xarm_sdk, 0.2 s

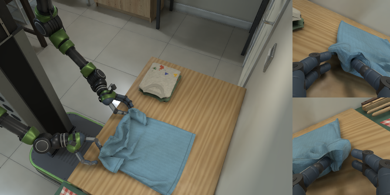R 433 -142 819, 94 0 -34, -10 -96 -27, 37, tips 0 -27 146, 12 26 147, -12 26 147. L 433 128 820, 94 0 -34, 10 -96 27, 37, tips 0 28 145, 12 -26 146, -12 -26 147. Base. Camera 806 -412 1805, -26 53 -81, 90 44 -1
right.set_servo_cartesian([432.7, -141.7, 819.3, -142.0, -64.2, -40.9])
right.set_gripper_position(247)
right.move_thumb(0.0, -27.4, 145.6)
right.move_index(11.5, 26.3, 146.6)
right.move_middle(-11.5, 26.3, 146.6)
left.set_servo_cartesian([432.6, 128.3, 819.6, 141.8, -64.3, 41.3])
left.set_gripper_position(251)
left.move_thumb(0.0, 28.0, 145.4)
left.move_index(11.5, -26.2, 146.4)
left.move_middle(-11.5, -26.2, 146.6)
base.move(0.0, 0.0, 0.0)

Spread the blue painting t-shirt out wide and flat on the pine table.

right.set_servo_cartesian([430.4, -145.6, 819.5, -145.5, -65.3, -37.0])
right.set_gripper_position(310)
right.move_thumb(0.0, -32.3, 145.7)
right.move_index(11.5, 31.2, 146.6)
right.move_middle(-11.5, 31.1, 146.6)
left.set_servo_cartesian([430.1, 132.6, 819.8, 145.9, -65.4, 36.8])
left.set_gripper_position(309)
left.move_thumb(0.0, 32.1, 145.4)
left.move_index(11.5, -31.3, 146.4)
left.move_middle(-11.5, -31.1, 146.6)
base.move(0.0, -0.2, 0.0)
